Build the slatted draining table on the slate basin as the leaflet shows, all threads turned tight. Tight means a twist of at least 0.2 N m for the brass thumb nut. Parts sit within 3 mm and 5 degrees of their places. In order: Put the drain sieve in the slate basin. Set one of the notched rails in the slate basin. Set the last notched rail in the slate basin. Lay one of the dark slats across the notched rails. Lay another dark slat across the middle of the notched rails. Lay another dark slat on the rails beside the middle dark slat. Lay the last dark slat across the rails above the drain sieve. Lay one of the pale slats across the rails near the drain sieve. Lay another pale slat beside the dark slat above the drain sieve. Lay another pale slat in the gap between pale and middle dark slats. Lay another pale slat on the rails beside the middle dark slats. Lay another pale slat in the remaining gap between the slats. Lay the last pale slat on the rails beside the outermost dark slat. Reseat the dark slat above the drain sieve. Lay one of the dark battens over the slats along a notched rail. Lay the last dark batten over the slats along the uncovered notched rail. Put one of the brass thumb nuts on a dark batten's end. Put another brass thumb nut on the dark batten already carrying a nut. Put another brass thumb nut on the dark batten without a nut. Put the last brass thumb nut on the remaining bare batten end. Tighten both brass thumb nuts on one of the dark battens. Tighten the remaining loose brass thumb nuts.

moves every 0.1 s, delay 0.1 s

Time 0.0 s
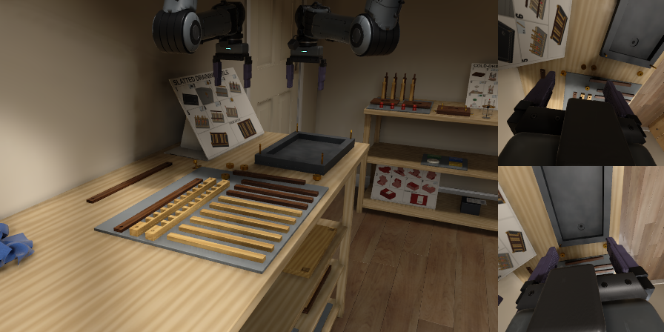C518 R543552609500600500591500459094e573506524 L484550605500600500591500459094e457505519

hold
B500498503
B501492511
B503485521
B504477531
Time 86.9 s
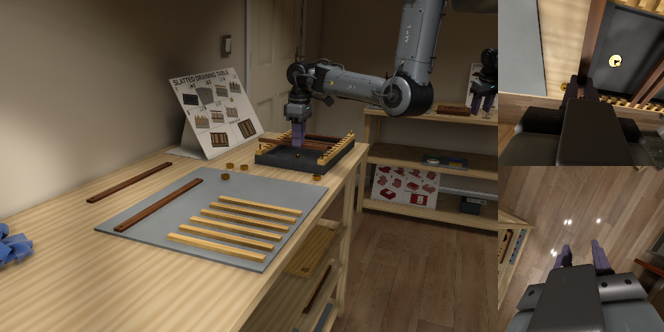C518 R711580656509594534596482523040e728538550 L537591582500600500544500590016e591540510

L514505540
L510512529
L507515517
L503514507
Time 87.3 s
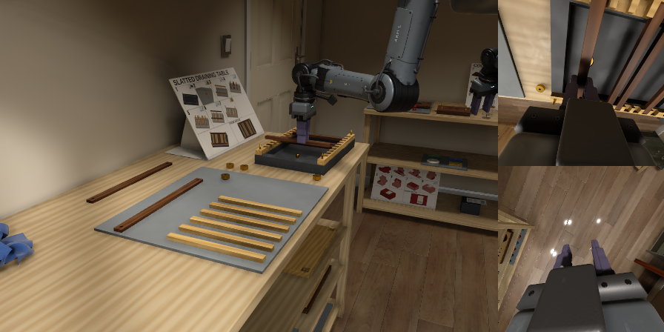C518 R711580656509594534596482523040e728538550 L542594598500600499545501589016e587540521

L500509501
L499503499
hold
L500500500
hold
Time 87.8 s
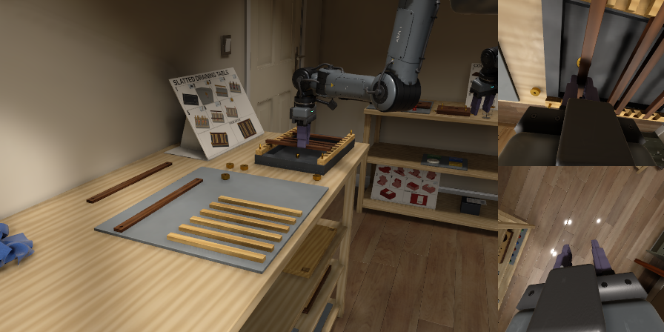C518 R711580656509594534596482523040e728538550 L543598598500600500545500589016e589540523

L500501500500501500500
L500501501
L501502501
L501502501
L500503500500499500500
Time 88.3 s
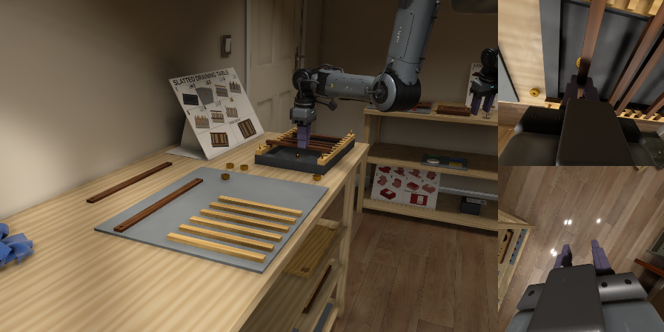C518 R711580656509594534596482523040e728538550 L543598599500600500546500589016e589540523

L500504500
L500505500
L500505500
L499506500
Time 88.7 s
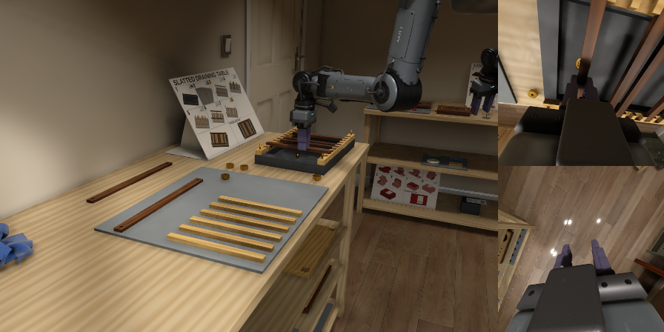C518 R711580656509594534596482523040e728538550 L543600599500600500545500589016e590540524

L499505500
L500504499
hold
hold
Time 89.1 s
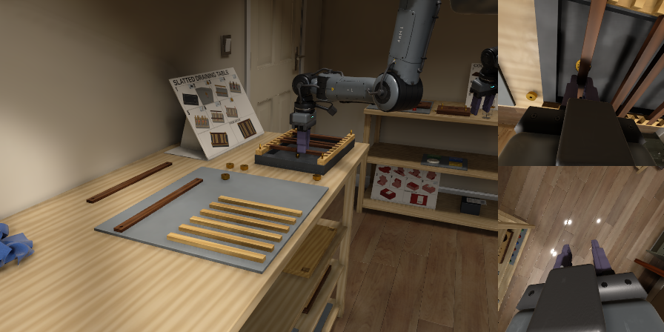C518 R711580656509594534596482523040e728538550 L543602599500600500545500589016e591540524

L500500500
hold
L500500500500500500515
hold
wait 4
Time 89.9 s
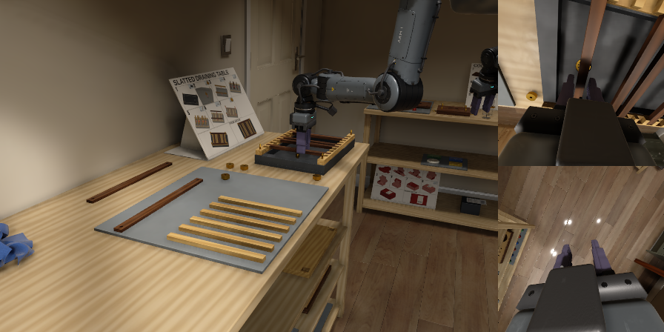C518 R711580656509594534596482524040e728538550 L543602598500600500545500589031e591540524

L500498500
L500494500
L499487498
L498480495
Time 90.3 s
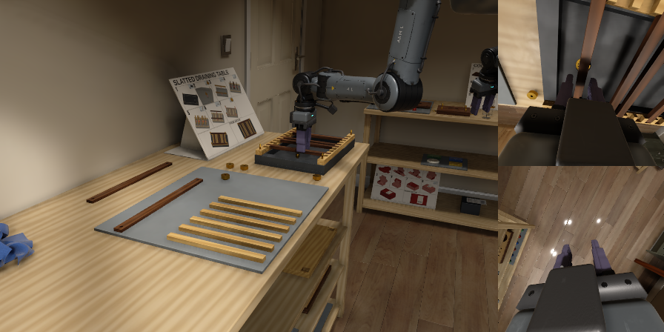C518 R711580656509594534596482523040e728538550 L543600598500600500545500589031e590540524

L494478485
L490482472
L486490461
L484496455500499500500
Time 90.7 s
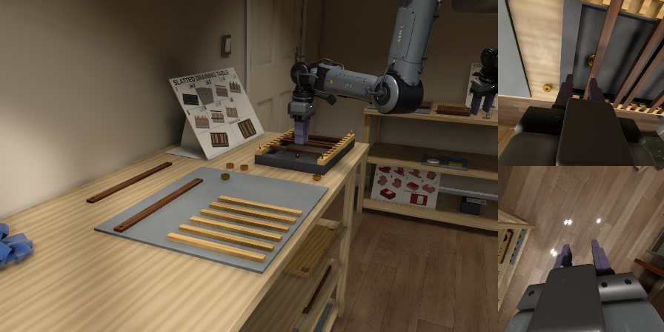C518 R711580656509594534596482524040e728538550 L540592589500600500545500589031e588540517

L483500453
L483501453500499500500
L483500453
L482500453499499500500
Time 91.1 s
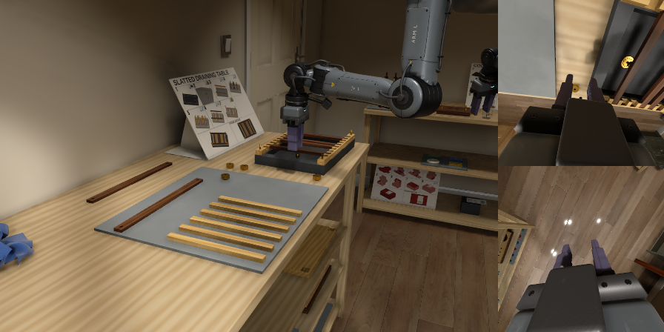C518 R711580656509594534596482524040e728539550 L533591569500600501544499590031e595540507

L482500452
L483500453
L483501453500499500500
L482500453
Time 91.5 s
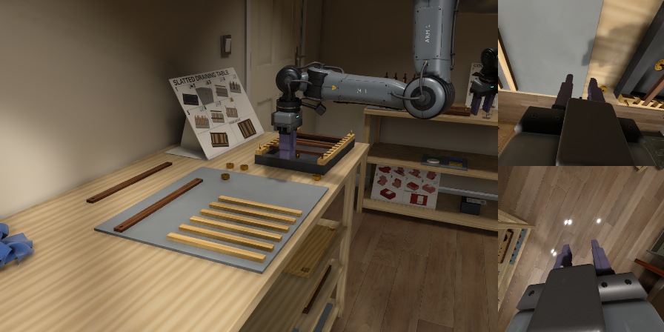C518 R711580656509594534596482524040e728539550 L525591547500600500543500590031e603540504

L482500453
L482500453499499500500
L482500453
L482500453
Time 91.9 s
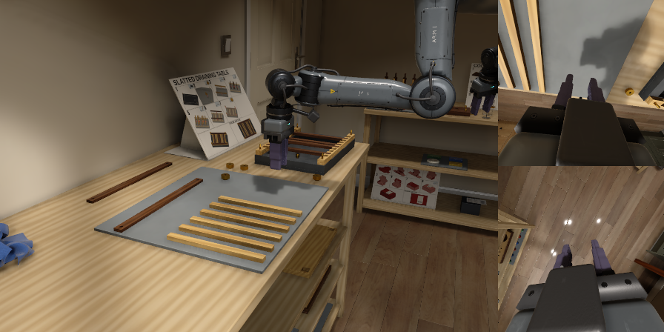C518 R711580656509594534596482524040e728538550 L518591526501600500542499591031e605540508

L484502455
L485506459499499501500
L488513469
L492520481
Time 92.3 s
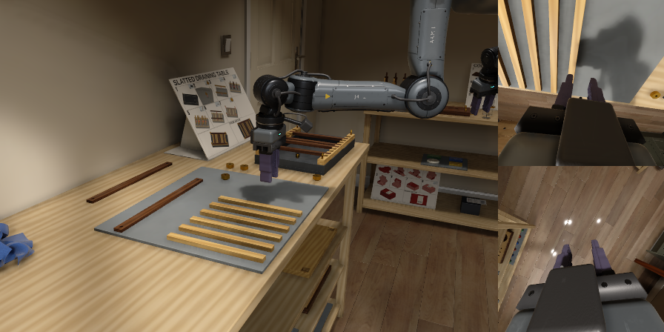C518 R711580656509594534596482524040e728538550 L511593507500600500541500591031e601540511

L497522491500500500500
L499517497
L500509500
hold
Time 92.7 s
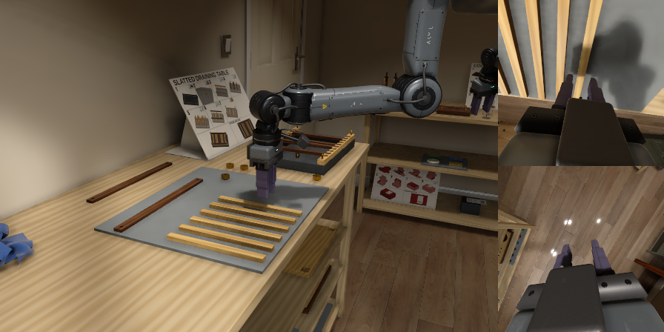C518 R711580656509594534596482524040e728538550 L510601503500600500541500591031e599540515

hold
hold
L500505500
L500510500
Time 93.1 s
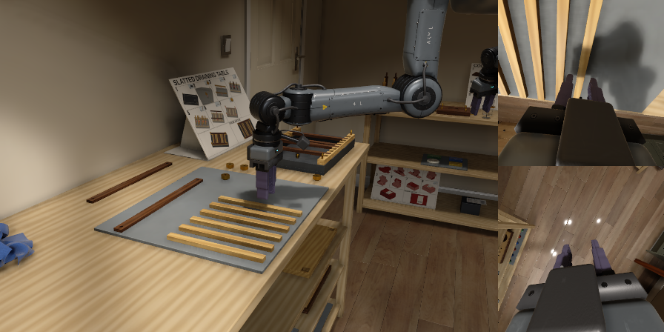C518 R711580656509594534596482524040e728538550 L510602503500600500541500591031e599540515

L501515501
L501517500
L501514500
L500509500
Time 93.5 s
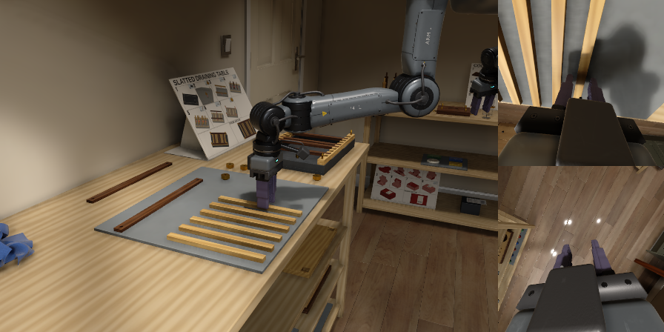C518 R711580656509594534596482523040e728538550 L510609503500600500541500591031e598540517

L499505500
hold
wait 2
L500499500500500500481
hold
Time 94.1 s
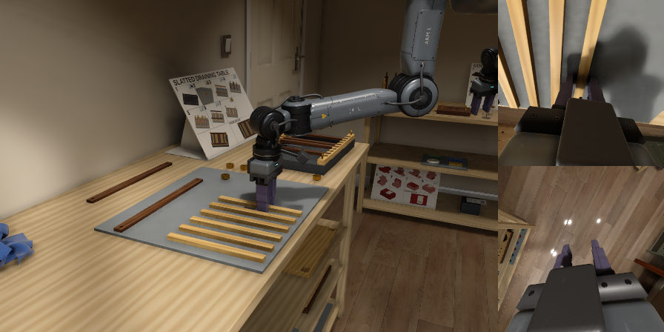C518 R711580656509594534596482524040e728538550 L510610503500600500541500591031e597540518

hold
hold
hold
hold
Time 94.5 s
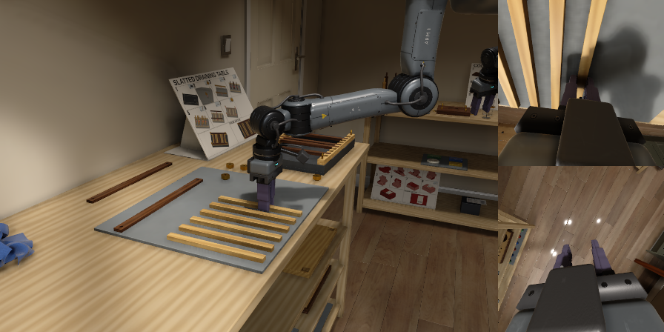C518 R711580656509594534596482523040e728538550 L510610503500600500541500591017e598540518

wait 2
L500498500500500500495
L500494500
L500488500
L500480500
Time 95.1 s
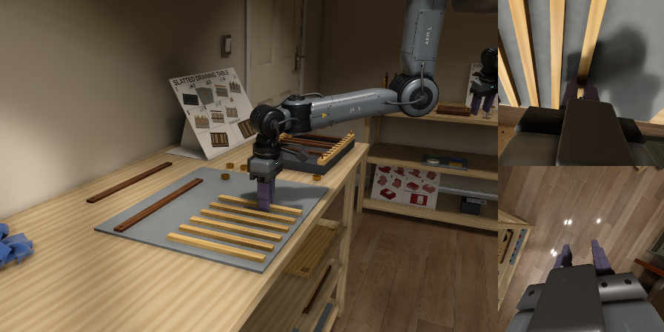C518 R711580656509594534596482523040e728538550 L510609503500600500541500591016e598540517

L501472503
L503466508
L507468518
L511478530e508499485
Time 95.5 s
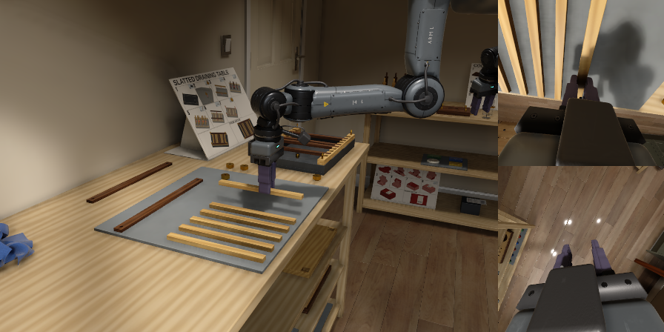C518 R711580656509594534596482524040e728538550 L511597505500600500541500591016e600540513

L514489540
L515496545500501500500
L516500547
L517500548
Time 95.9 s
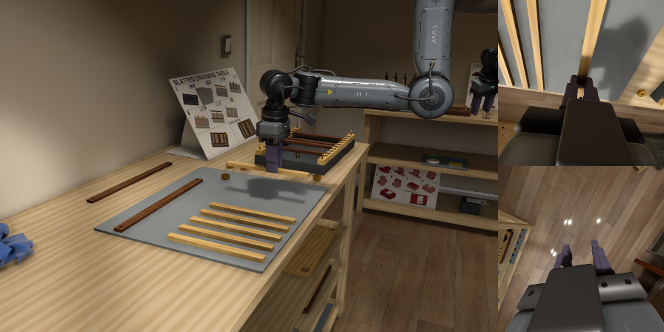C518 R711580656509594534596482523040e728539550 L516591521500600499542501591016e604540507

L516500548501501499500
L516500547
L516500547501501500500
L517500547
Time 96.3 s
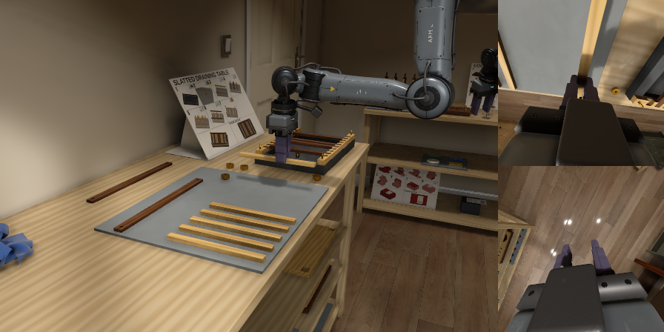C518 R711580656509594534596482523040e728539550 L523591543500600500543500590016e603540504

L516500548
L516499549500501500500
L516499548
L517500547
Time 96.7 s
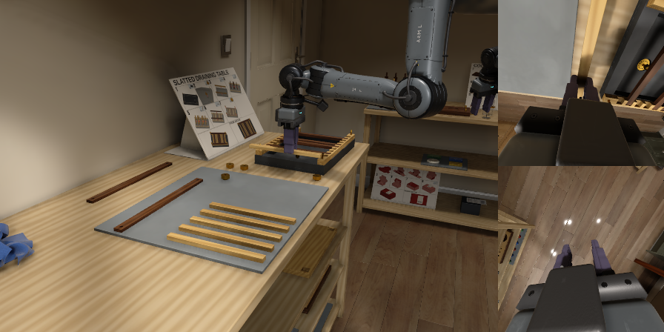C518 R711580656509594534596482523040e728539550 L530591564500600499544501590016e596540505

L516500546501501500500
L515500544
L512504537
L509512526
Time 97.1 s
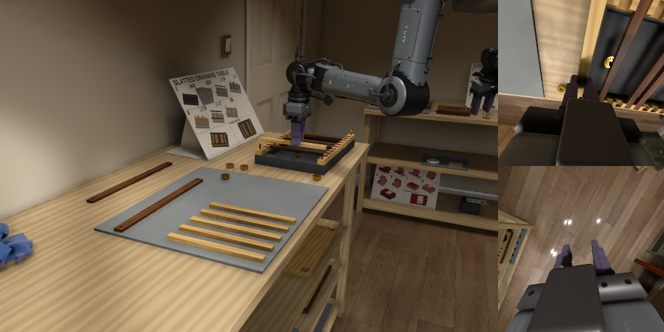C518 R711580656509594534596482523040e728539550 L537591584500600500545501589016e589540513

L506516515
L503514506
L500508501
L500503499
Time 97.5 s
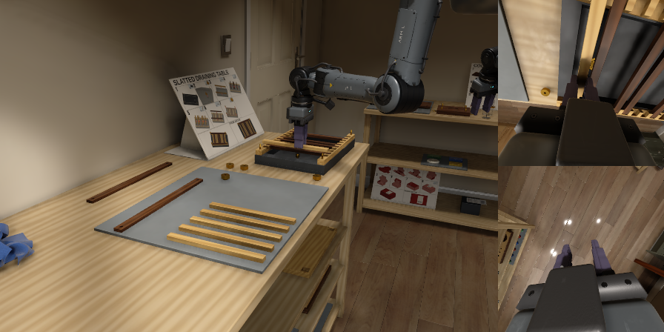C518 R711580656509594534596482523040e728539550 L540597592500600500545500589016e590540519

hold
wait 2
L500501500500501500500
hold
L500502501
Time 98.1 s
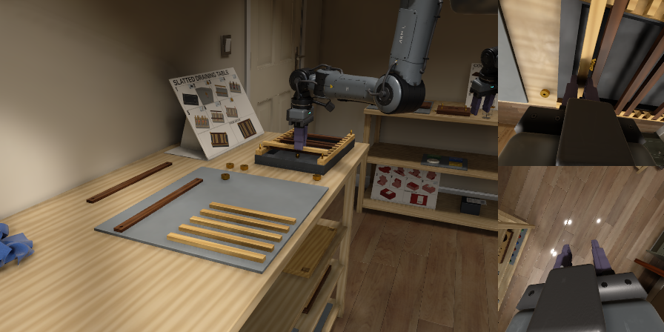C518 R711580656509594534596482523040e728539550 L540598592500600500545500589016e590540519

L500502501
L500503500
L500505499
L500505500
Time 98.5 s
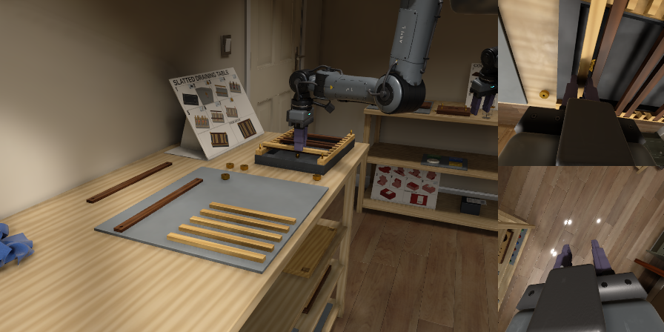C518 R711580656509594534596482523040e728539550 L540599592500600500546500589016e591540520

L500505500
L500505500
L500505500
L500504500
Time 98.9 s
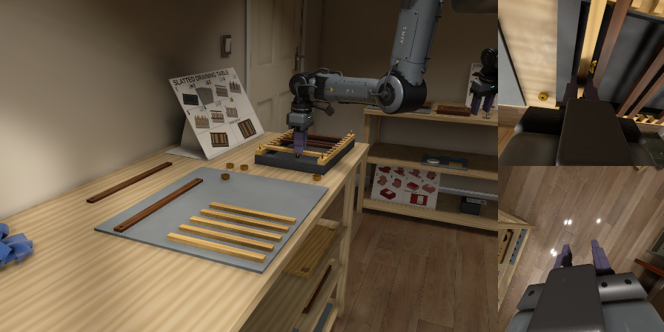C518 R711580656509594534596482523040e728539550 L540601592500600500546500589016e592540520

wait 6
L500501500
hold
hold
L500500500
hold
hold
hold
L500500500500500500510
L500500500500500500503
L500499500
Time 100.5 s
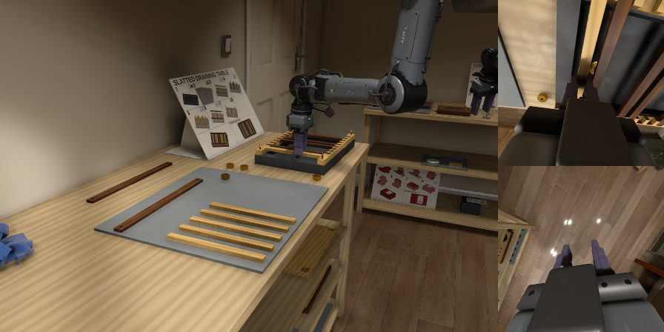C518 R711580656509594534596482523040e728539550 L540602592500600500546500589016e592540521

L500495500
L500489500
L498481495
L494477486500499500500
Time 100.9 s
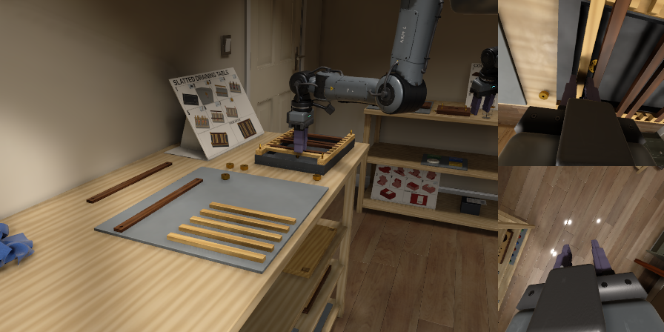C518 R711580656509594534596482523040e728539550 L540599592500600500546500589019e591540520

L490481472
L486489461
L483496454
L482499452500499500500
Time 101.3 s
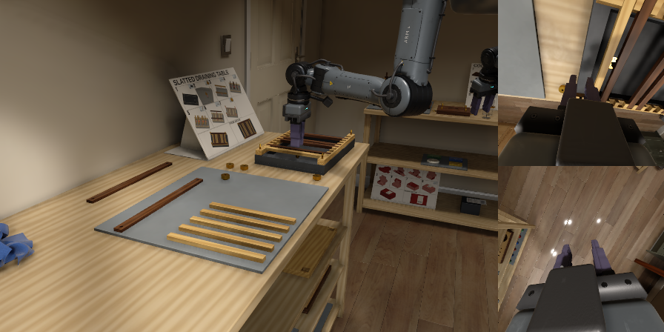C518 R711580656509594534596482524040e728539550 L535592578500600500545500589019e591540512

L482500451
L482500451499499500500
L482500451
L482500452
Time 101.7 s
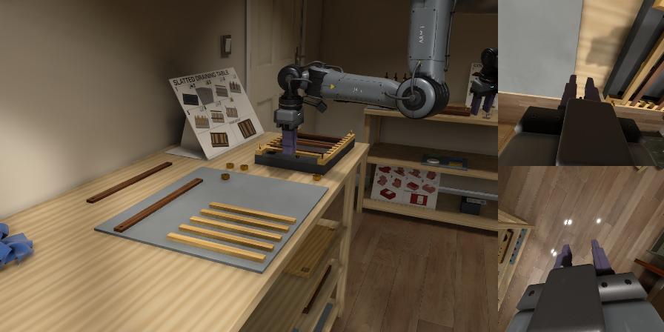C518 R711580656509594534596482524040e728539550 L527591556500600500544500590019e599540505

L483501452
L482501451500499500500
L481500451
L482500452499499500500
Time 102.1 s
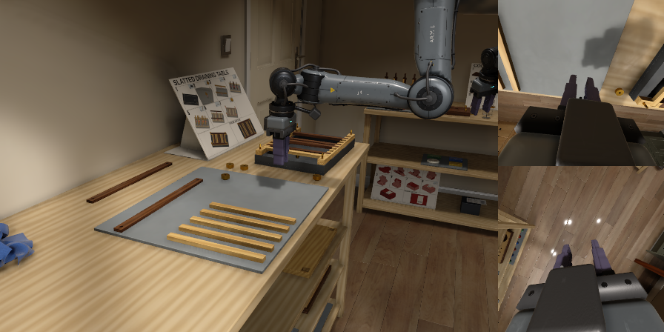C518 R711580656509594534596482524040e728539550 L520592534500600501543499590019e605540507

L482500452
L481500451
L481499451
L482501453500499500500
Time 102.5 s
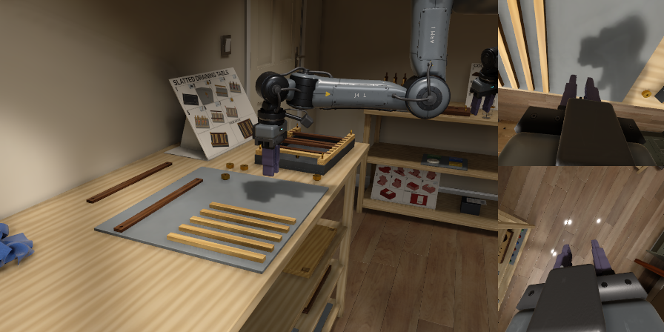C518 R711580656509594534596482524040e728539550 L512592513501600500542499591019e602540510

L484504456
L487510463499499501500
L491519476
L496523488
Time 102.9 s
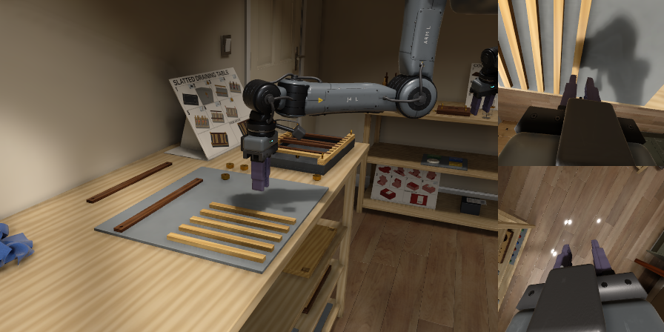C518 R711580656509594534596482524040e728539550 L506595494500600500541500591019e595540512

L499518496
L499511499
hold
hold
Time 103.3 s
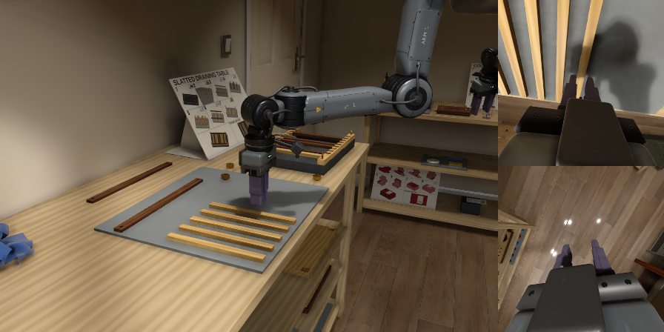C518 R711580656509594534596482524040e728539550 L505602493500600500541500591019e592540514

hold
hold
L501504500500500500512
L501508500
L500510500
